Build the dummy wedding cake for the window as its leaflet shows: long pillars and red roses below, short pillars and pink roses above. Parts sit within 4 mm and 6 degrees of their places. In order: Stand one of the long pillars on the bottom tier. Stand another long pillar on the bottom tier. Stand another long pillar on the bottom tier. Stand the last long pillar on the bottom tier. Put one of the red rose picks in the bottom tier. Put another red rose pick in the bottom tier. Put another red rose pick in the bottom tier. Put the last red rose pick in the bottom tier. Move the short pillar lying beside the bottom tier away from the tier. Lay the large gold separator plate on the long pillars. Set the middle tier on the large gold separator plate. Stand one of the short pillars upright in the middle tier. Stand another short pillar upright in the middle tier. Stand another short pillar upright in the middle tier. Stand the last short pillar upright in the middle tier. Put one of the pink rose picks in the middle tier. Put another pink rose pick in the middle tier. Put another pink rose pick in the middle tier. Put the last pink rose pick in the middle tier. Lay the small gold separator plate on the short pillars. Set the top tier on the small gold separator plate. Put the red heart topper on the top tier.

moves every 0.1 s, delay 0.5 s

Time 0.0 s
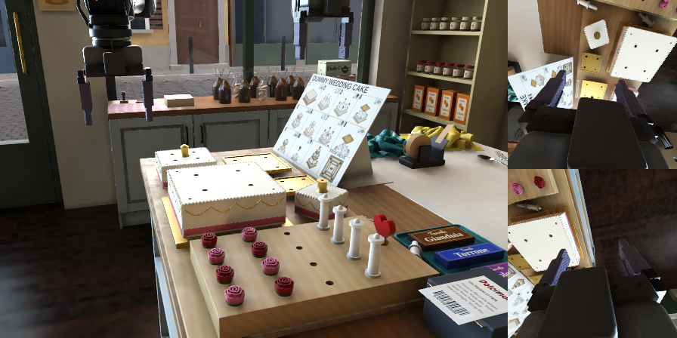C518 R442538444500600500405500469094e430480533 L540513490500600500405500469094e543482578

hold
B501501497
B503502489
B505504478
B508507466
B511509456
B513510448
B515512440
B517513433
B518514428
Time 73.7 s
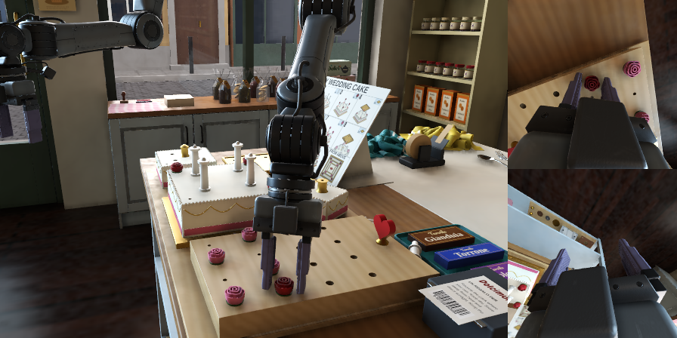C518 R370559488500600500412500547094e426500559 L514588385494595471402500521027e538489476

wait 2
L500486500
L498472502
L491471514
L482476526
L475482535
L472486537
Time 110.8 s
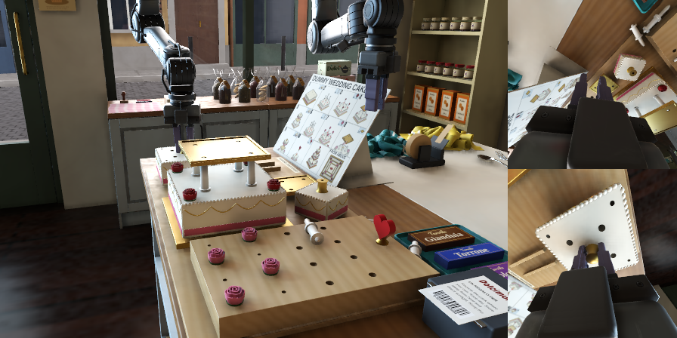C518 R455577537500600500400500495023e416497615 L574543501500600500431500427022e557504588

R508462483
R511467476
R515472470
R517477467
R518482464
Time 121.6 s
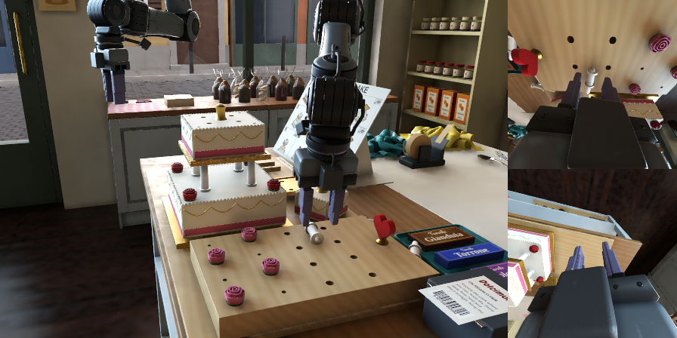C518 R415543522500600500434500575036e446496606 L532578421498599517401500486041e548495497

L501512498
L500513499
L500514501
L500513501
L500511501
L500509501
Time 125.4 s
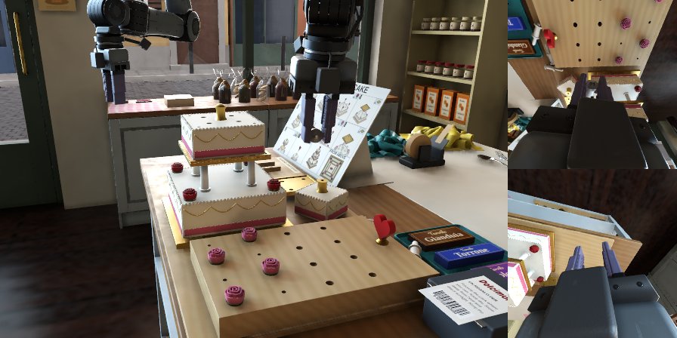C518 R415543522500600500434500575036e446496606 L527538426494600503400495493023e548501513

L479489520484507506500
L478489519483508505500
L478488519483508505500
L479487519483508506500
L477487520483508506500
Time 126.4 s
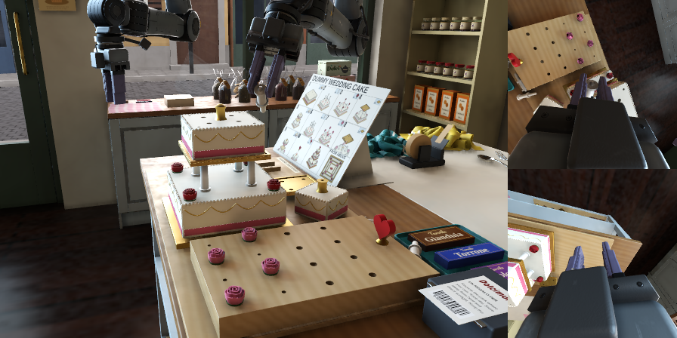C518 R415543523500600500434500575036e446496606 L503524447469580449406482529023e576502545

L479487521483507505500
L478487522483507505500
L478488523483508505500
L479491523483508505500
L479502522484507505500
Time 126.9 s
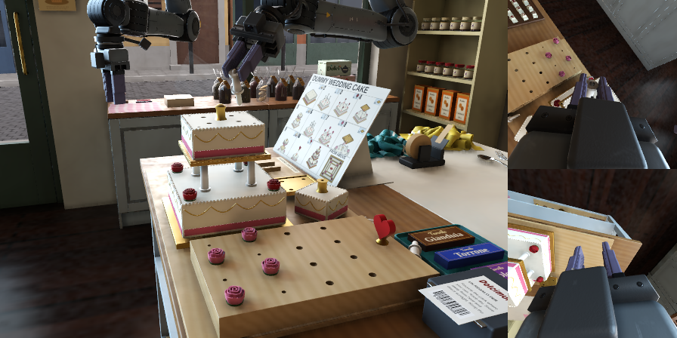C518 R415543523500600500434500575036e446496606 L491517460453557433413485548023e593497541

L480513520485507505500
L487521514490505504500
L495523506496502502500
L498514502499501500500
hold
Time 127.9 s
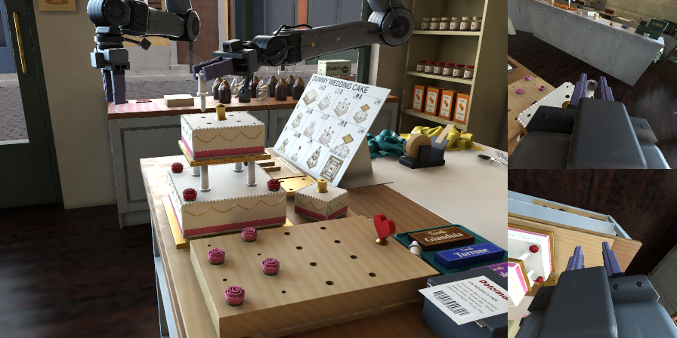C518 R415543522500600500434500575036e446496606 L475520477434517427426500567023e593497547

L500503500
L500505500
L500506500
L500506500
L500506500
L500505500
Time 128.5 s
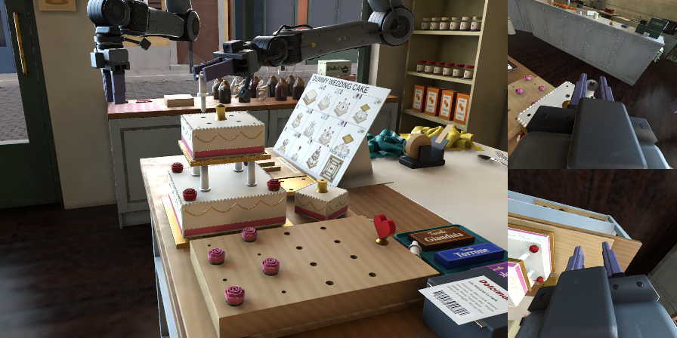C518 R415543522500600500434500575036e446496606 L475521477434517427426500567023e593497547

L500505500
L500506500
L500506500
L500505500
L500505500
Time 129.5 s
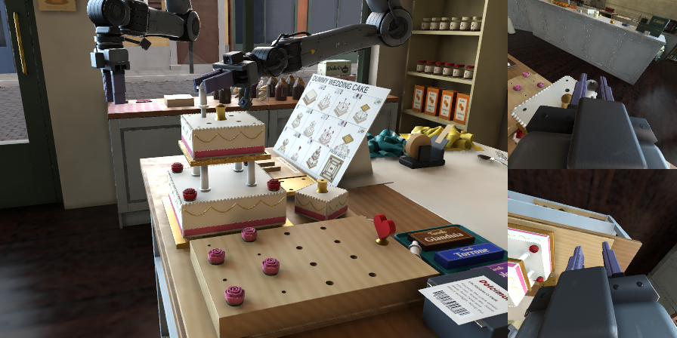C518 R415543522500600500434500575036e446496606 L475527477434517427426500567023e592497547

L500506500
L500505500
L500504500
hold
hold
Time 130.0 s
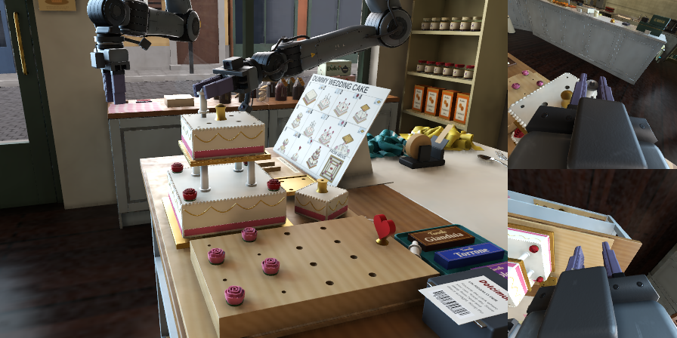C518 R415543522500600500434500575036e446496606 L475530477434517427426500567023e591497547

L500501500500500500514
hold
hold
hold
hold
hold
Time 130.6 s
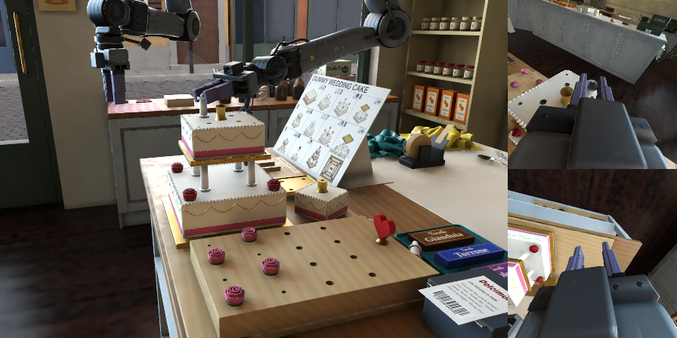C518 R415543522500600500434500575036e446496606 L475532477434517427426500567023e590498547

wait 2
L508492509
L516486516500501500500
L520485511498505497500
L520486500495509493500
L522494494494512491500
L523503495494514490500
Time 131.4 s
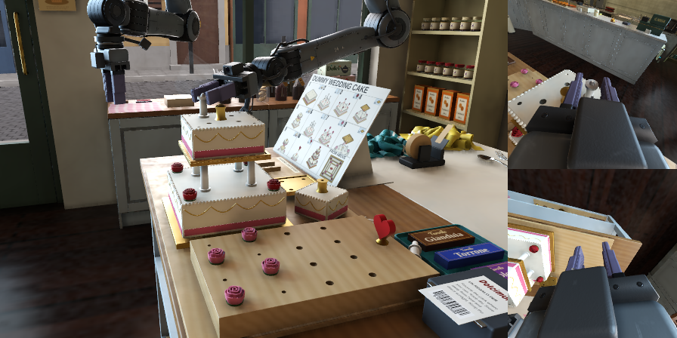C518 R415543522500600500434500575036e446496606 L475532477434517427426500567037e592497548

L524509496494515490500
L524511495494514490500
L524511494494514489500
L524512495494514489500
L525512495494514490500
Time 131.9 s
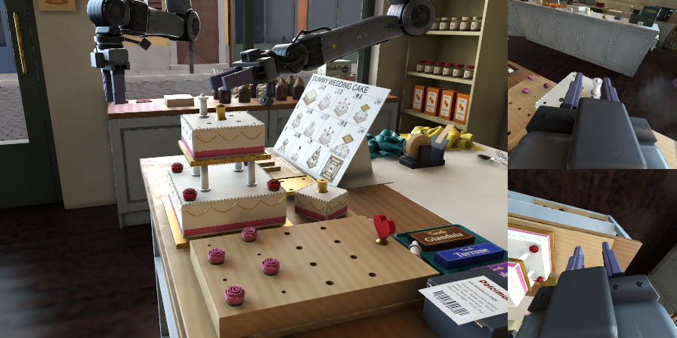C518 R415543522500600500434500575036e446496606 L487526480425520437438512577037e610487539

L525512496494514490500
L526512496494514489500
L526512495494515489500
L525512495494515490500
L525513495494514490500
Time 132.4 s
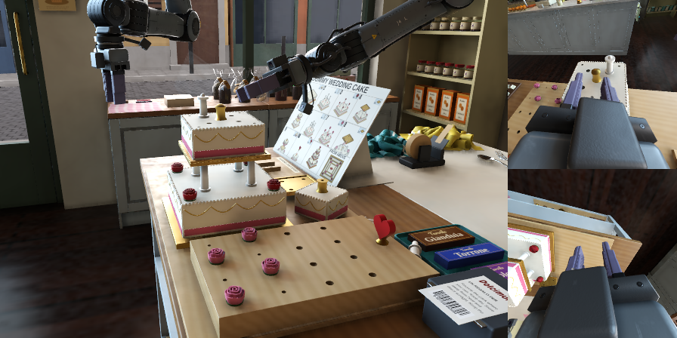C518 R415543522500600500434500575036e446496606 L500532477416530455465532588037e624473524

L525513495494514490500
L525512494494514489500
L525512492494514489500
L524512492494514490500
L524513491494514490500
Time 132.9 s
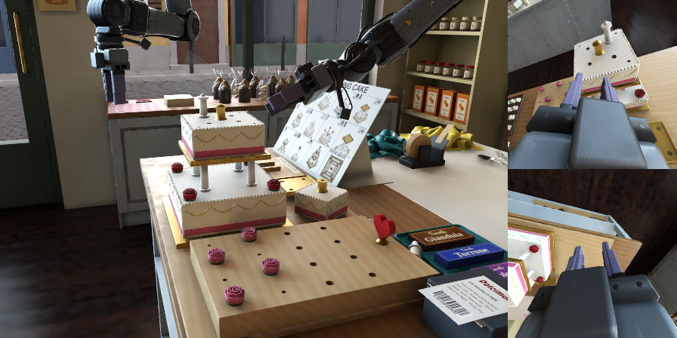C518 R415543522500600500434500575036e446496606 L514539475413543475498547588037e630460514

L524512489494514489500
L523512488494514489500
L522513487494514489500
L521513486494514489500
L521512485494514490500
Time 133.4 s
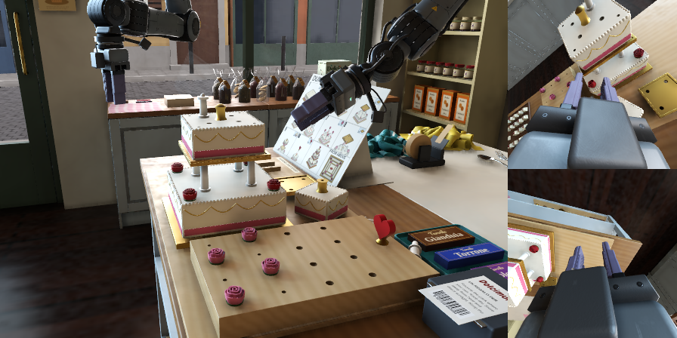C518 R415543522500600500434500575036e446496606 L528546471419558491530554578037e632453507

L521511484494514490500
L521512483494514489500
L520512481494514489500
L519512480494514489500
L520512480494514489500
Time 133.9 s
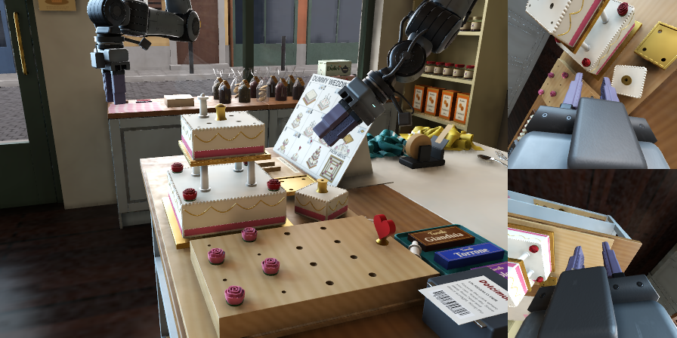C518 R415543522500600500434500575036e446496606 L541553464432573504560553559037e629453501

L520512480494514489500
L520512480494514489500
L520511479494514489500
L520511479494514489500
L520511479494514489500
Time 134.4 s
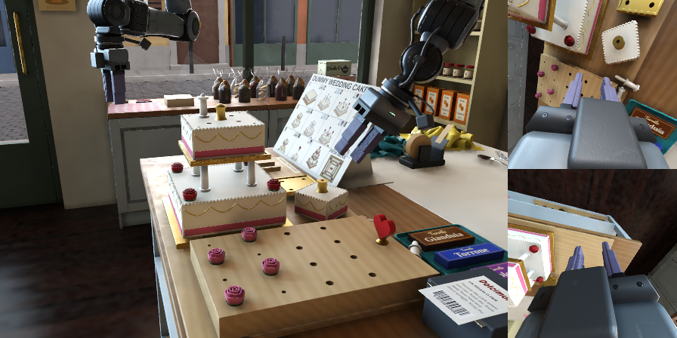C518 R415543522500600500434500575036e446496606 L552559453449586510583545534037e623456493

L520511479494514489500
L519512479493514489500
L520514479493514489500
L520518479494514489500
L518526479494513490500
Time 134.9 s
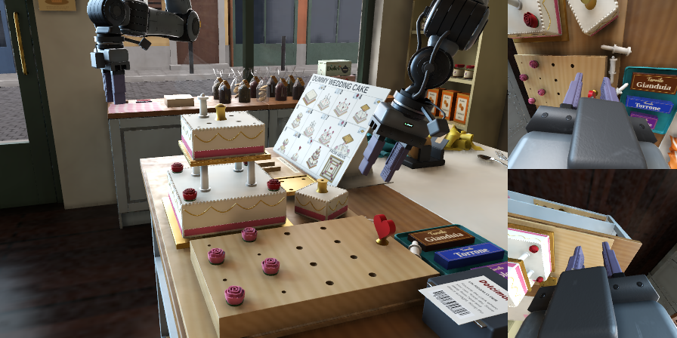C518 R415543522500600500434500575036e446496606 L563566442471595511596529505037e616458485

L516534481494511491500
L511534489496507494500
L505527496498503497500
L502515499499501499500
hold
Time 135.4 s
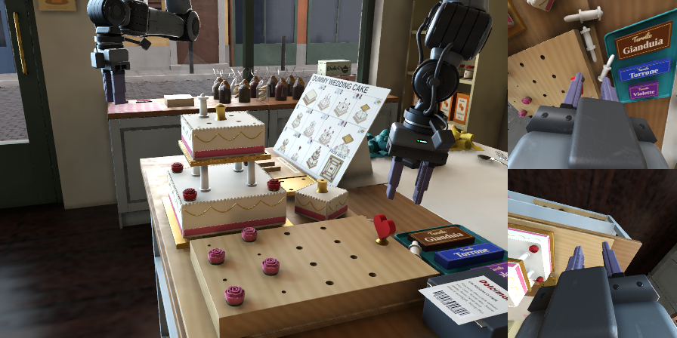C518 R415543522500600500434500575036e446496606 L574574430493600504597508476037e606462479

hold
hold
hold
hold
L500500500500500500489
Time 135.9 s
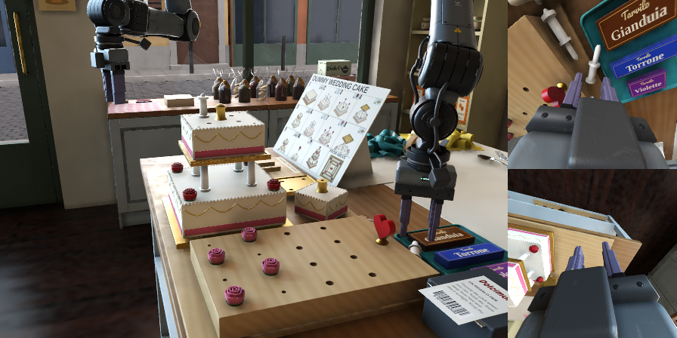C518 R415543523500600500434500575036e446496606 L578588426500600500594500467037e598468477

hold
hold
hold
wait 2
L500501500
L499508500499501501500
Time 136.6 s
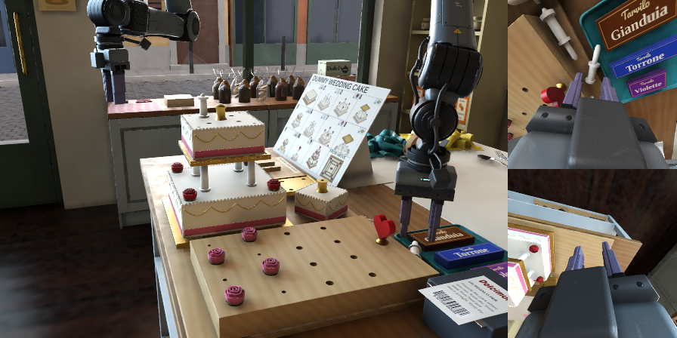C518 R415543522500600500434500575036e446496606 L578588426500600499594500467026e598468477

L499514500497502501500
L500517500498502501500
L500517499
L499515499
L500512500
L501507501
hold
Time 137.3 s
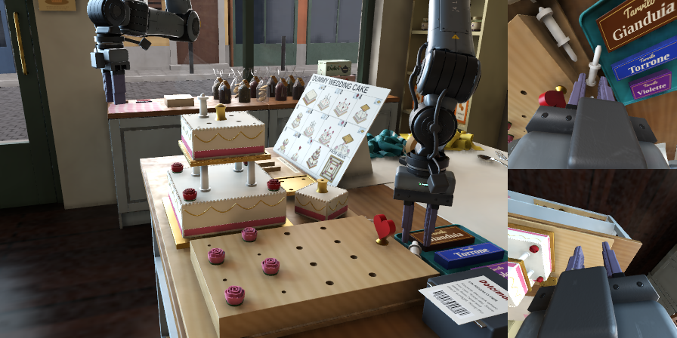C518 R415543522500600500434500575036e446496606 L578592426499600497594500465026e595470477

hold
hold
L500500500500500500474
hold
hold
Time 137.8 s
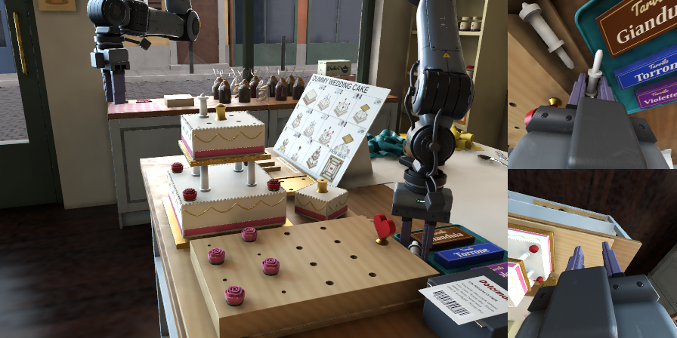C518 R415543522500600500434500575036e446496606 L578598426498600497594500465026e590474477

hold
hold
hold
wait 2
L499490500
L501479498
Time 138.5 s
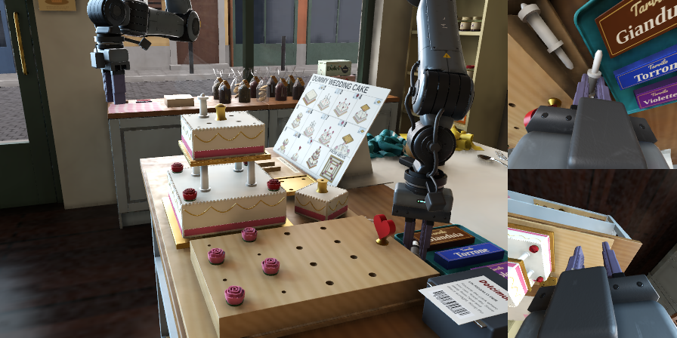C518 R415543522500600500434500575036e446496606 L578598425499600497594500465016e590474477

L510470492
L512465489499500501500
L497463497495502504500
L480465508491504507500e543481522
L470470515489505510500
L466473516487506511500
L465475515487506511500
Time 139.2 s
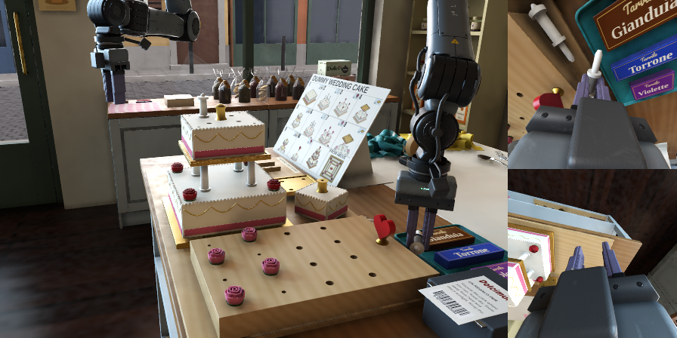C518 R415543522500600500434500575036e446496606 L580588423498600496594500465016e600466477

L465476516487505511500
L465476516487505511500
L465475517486506511500
L466475516486506511500
L466475516487506511500
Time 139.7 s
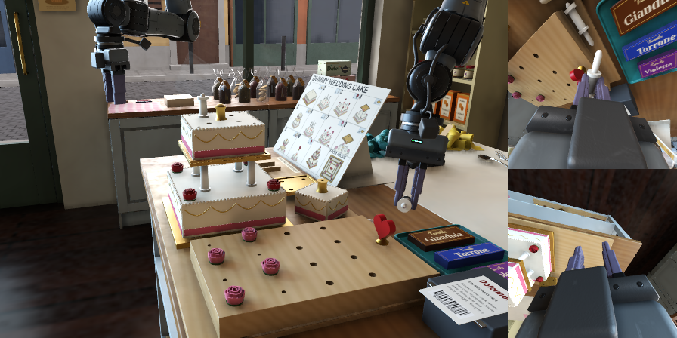C518 R415543522500600500434500575036e446496606 L567570428483596478590506456016e620456489

L466475516487506511500
L467475517487506511500
L467475517487506511500
L466474517486505511500
L466474517486505511500
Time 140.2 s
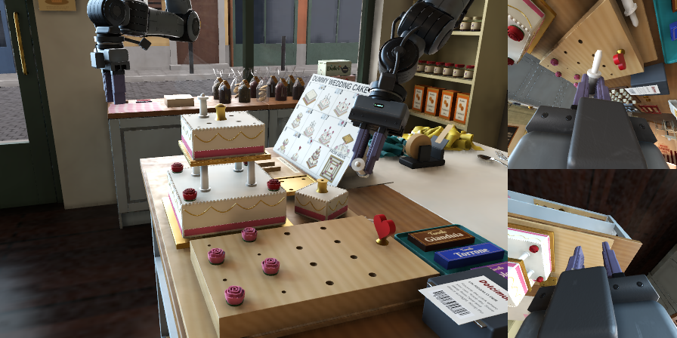C518 R415543522500600500434500575036e446496606 L548556438461582459582511445016e628452497

L466474518487506511500
L466473518487506511500
L467473518487506511500
L467474518487506511500
L467474518486505511500
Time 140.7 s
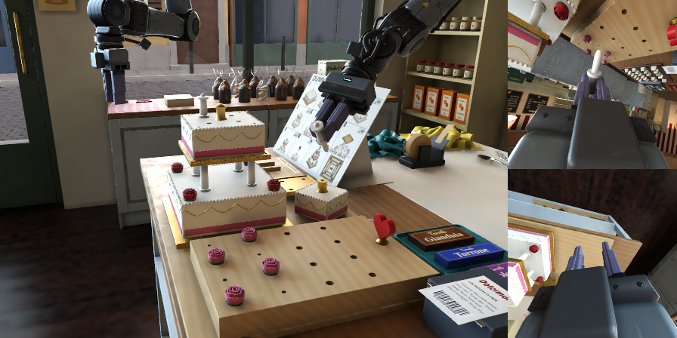C518 R415543522500600500434500575036e446496606 L530542447441560446573512433016e629455502

L467474519486505511500e487521502
L468477519487506511500
L469489518488506510500
L472503517489505509500e476529503
L481514512492503506500e478524502
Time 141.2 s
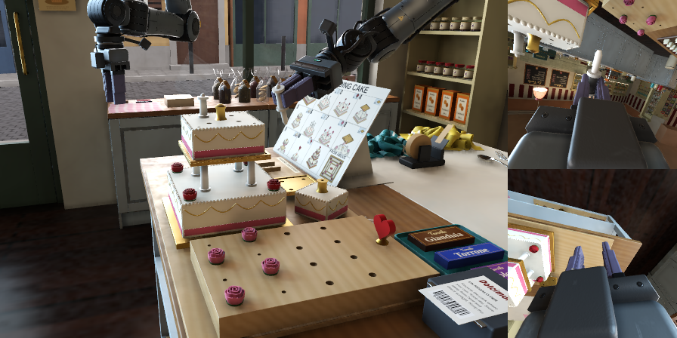C518 R415543522500600500434500575036e446496606 L512527457425532442563508423016e625464505

L491519505496502503500
L498514502
hold
hold
hold
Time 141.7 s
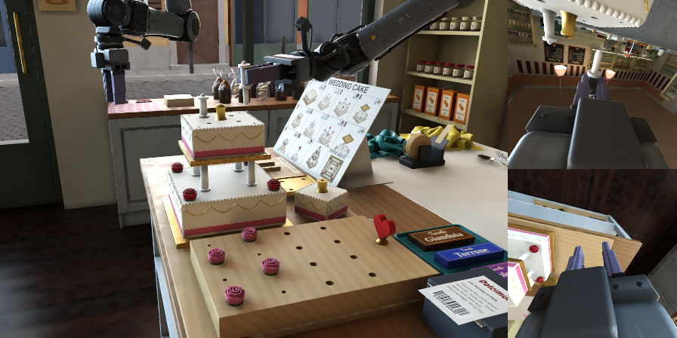C518 R415543523500600500434500575036e446496606 L495522467416504445555501416016e615477507

hold
L500501499
L501504499501500500500
L502505500502500500500
L502506500
L501506500501500499500
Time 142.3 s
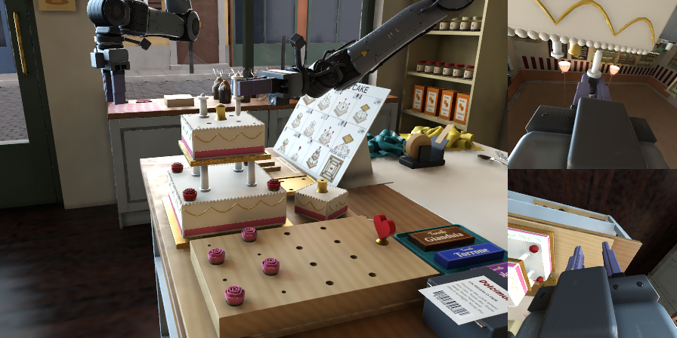C518 R415543522500600500434500575036e446496606 L494526468416502446554500416016e613479507

L499505500
L500505500
L500506500
L500506500
L500506501
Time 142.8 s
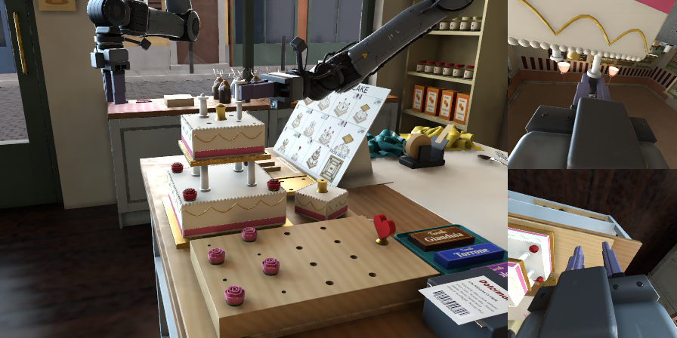C518 R415543522500600500434500575036e446496606 L495529468416504446554501416016e612479507

L500506501
L500506500
L500505500
L500505500
L500506500
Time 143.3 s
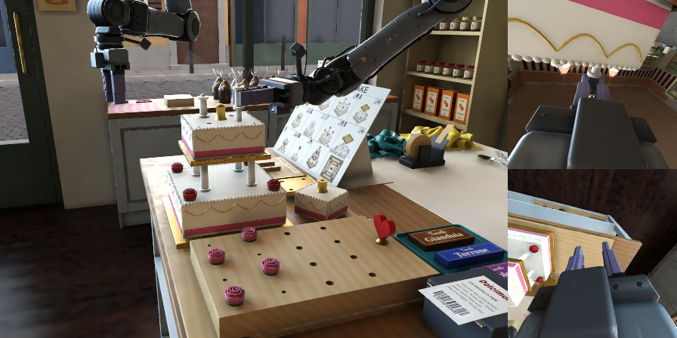C518 R415543522500600500434500575036e446496606 L494532468416504446554501416016e611481508

L500506500
L500505500
L500505500
L500506500
L500505500
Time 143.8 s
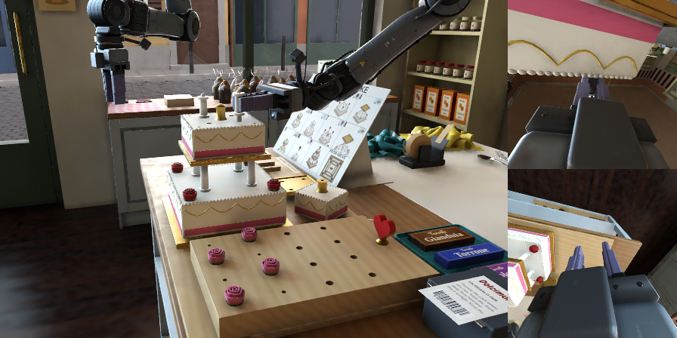C518 R415543522500600500434500575036e446496606 L494535468416504446554501416016e610482509

hold
hold
L500501500500500500518
hold
hold
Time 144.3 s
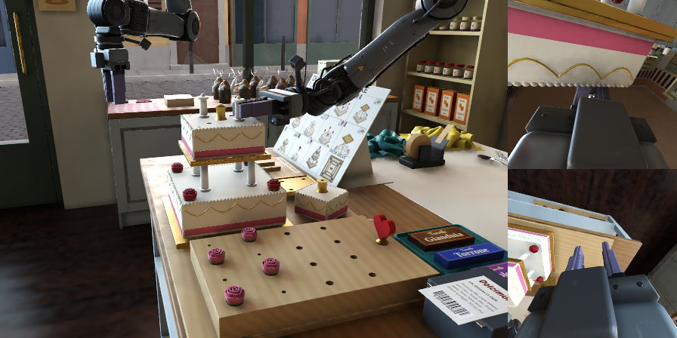C518 R415543522500600500434500575036e446496606 L494538468416504446554501416016e608484509

hold
hold
hold
hold
hold
L511494507500500500508
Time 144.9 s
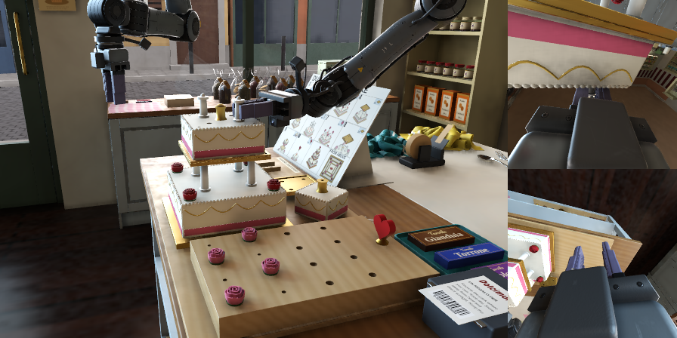C518 R415543522500600500434500575036e446496606 L494538468416503446554501416032e608484509

L523490513500500499500
L533494508502502496500
L536500499503505493500
L539512493503507491500
L541524494503507490500
L541529495503507490500
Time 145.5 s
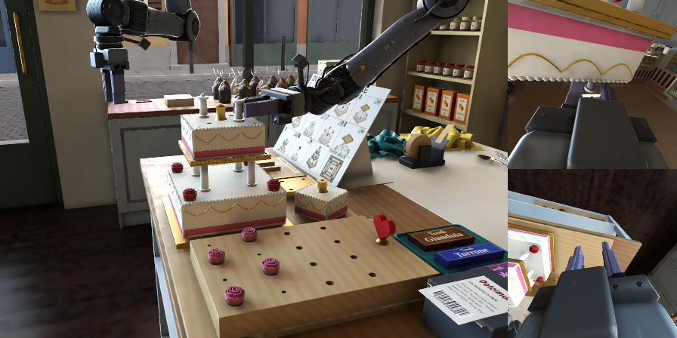C518 R415543522500600500434500575036e446496606 L499536471416504446554501416034e613481510

L541529494504507490500
L542530493504506490500
L542530494504506490500
L542530495504507490500
L542529495503507490500
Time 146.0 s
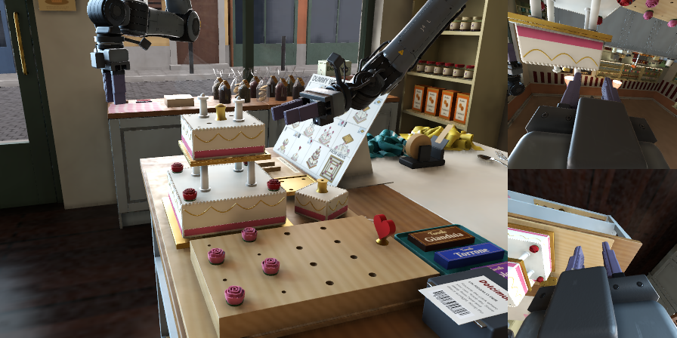C518 R415543523500600500434500575036e446496606 L521544469412521457543498410042e624466507

L542529494503507490500
L542530495504507490500
L542530494504506490500
L541530495504506490500
L539532495503506491500
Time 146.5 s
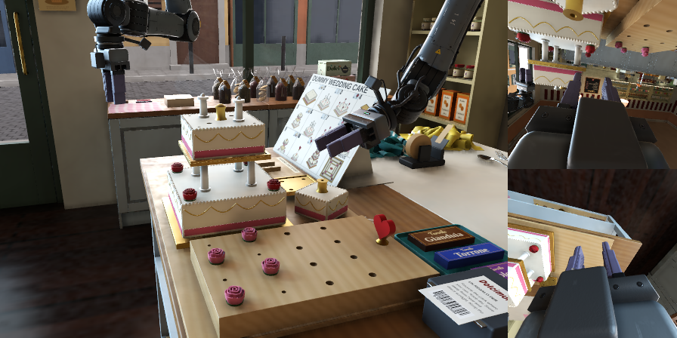C518 R415543522500600500434500575036e446496606 L544560465413540470531497405042e627460504

L534533495503505492500
L523529498502504494500
L512523499501502496500
L504513500
hold
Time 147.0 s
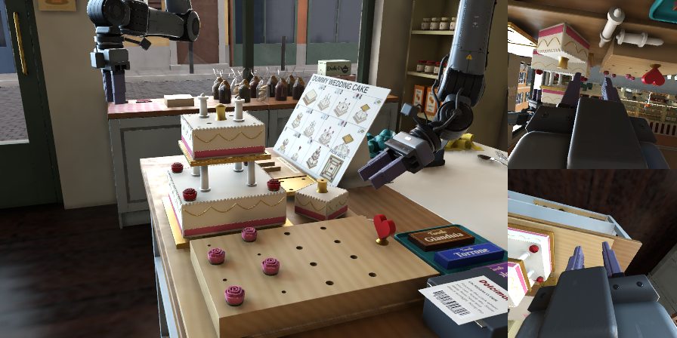C518 R415543522500600500434500575036e446496606 L567577462419557484519499402042e624462501

hold
hold
hold
L499505498500501500500
L499510497
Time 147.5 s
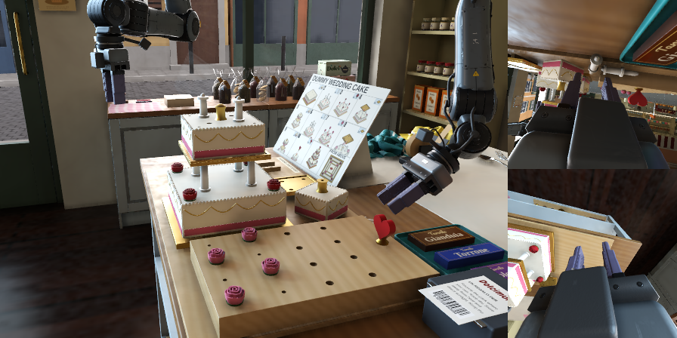C518 R415543522500600500434500575036e446496606 L574587461422562488515500401042e619469500

L496513498
L495515500
L495516500
L495515499500500500500
L495513499
L496511499
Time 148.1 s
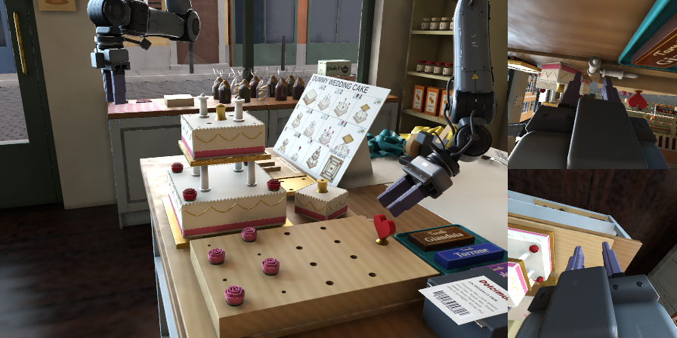C518 R415543522500600500434500575036e446496606 L573590461422562489514500401042e615473499

L498506500
L500502500
hold
hold
L499500500500500500460
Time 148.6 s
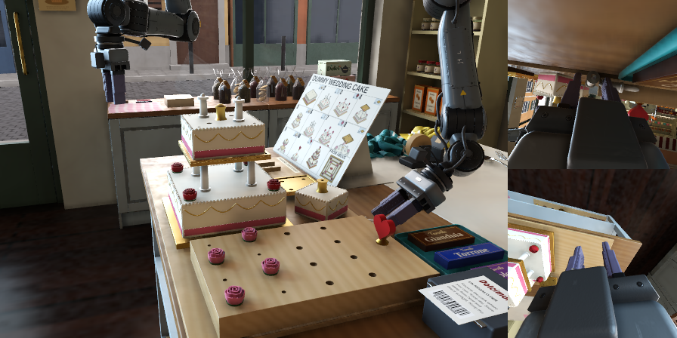C518 R415543522500600500434500575036e446496606 L571598460422562489514500401042e606481500

L500500500
hold
hold
hold
hold
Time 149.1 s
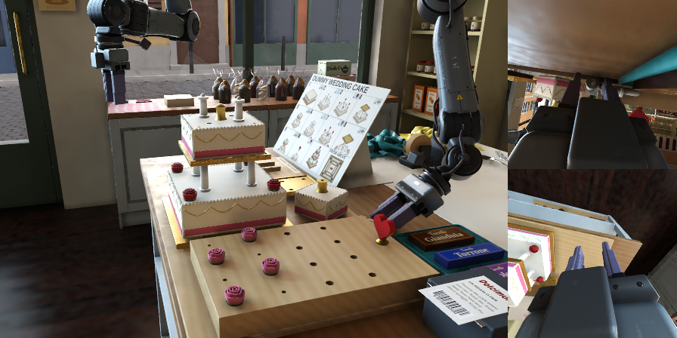C518 R415543522500600500434500575036e446496606 L570599460422562489514500401042e606481500

hold
hold
L500490500
L500479499
L502465499
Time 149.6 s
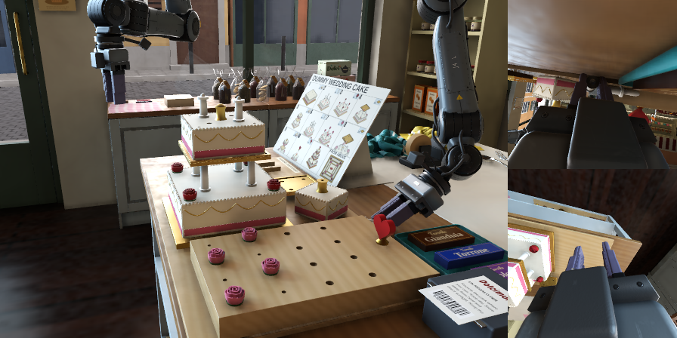C518 R415543522500600500434500575036e446496606 L570599460422562489514500401023e606481500

L498454500502499500500
L492449500505496499500
L486450500509493498500
L481460501512491498500
L478470501514490497500
L477478501514490496500
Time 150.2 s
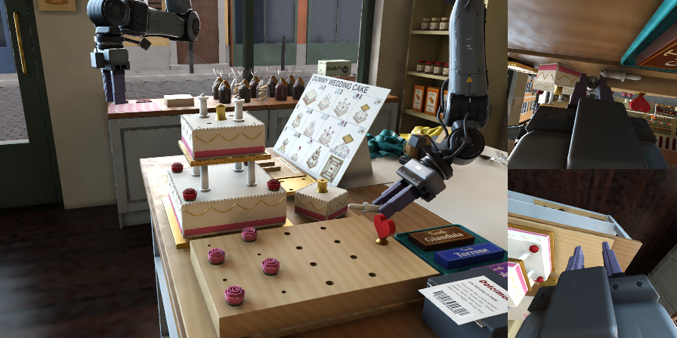C518 R415543522500600500434500575036e446496606 L570585460423563488516501401023e620466498

L478483500514490496500
L478485500515489496500
L477485500515489496500
L478485501514489496500
L478485501514489496500
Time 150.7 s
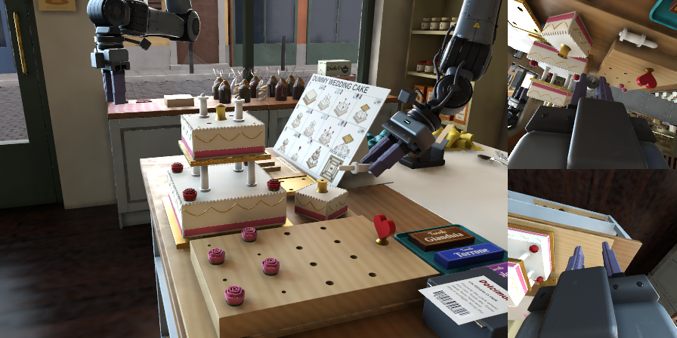C518 R415543522500600500434500575036e446496606 L560565460429570490533520408023e630447498

L478485500514489496500
L478485500514489496500
L478485501515489496500e493499487
L478486501515489495500e491501486
L477485500514489495500
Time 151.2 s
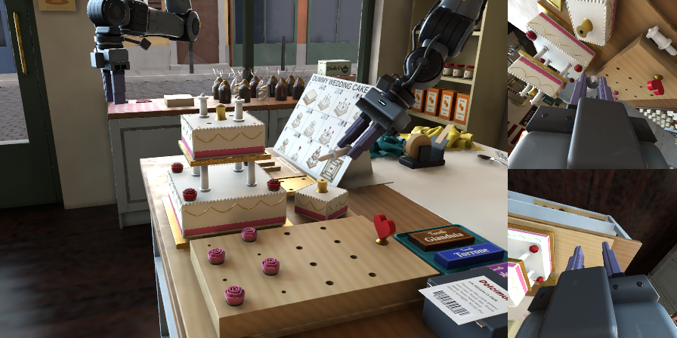C518 R415543522500600500434500575036e446496606 L548556461437577496554540426023e630444496

L477485502514489496500
L478484502515489496500
L478484501515489496500
L477485501514489496500
L477485501514489495500
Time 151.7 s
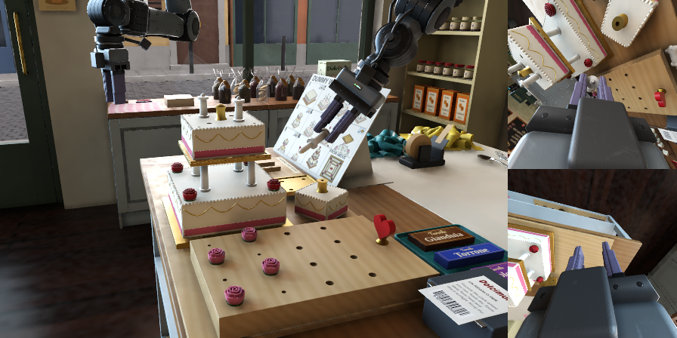C518 R415543522500600500434500575036e446496606 L535548461444582505571552452023e626445490

L477484501515489495500
L477484501515489496500
L477484502515489496500
L477484502514489496500
L477484501514489495500
